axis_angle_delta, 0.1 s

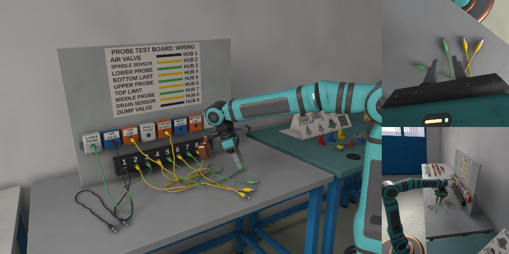R 528 19 89, -34 -15 -93, -40 92 0, 33. Base. Camera 12 948 582, 61 -74 -30, -78 -62 -5

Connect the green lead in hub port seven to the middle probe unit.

position: -1.7 -0.6 -2.4; rotation: -0.02 0.09 1.00 0.7
base: 0.0 0.0 0.0
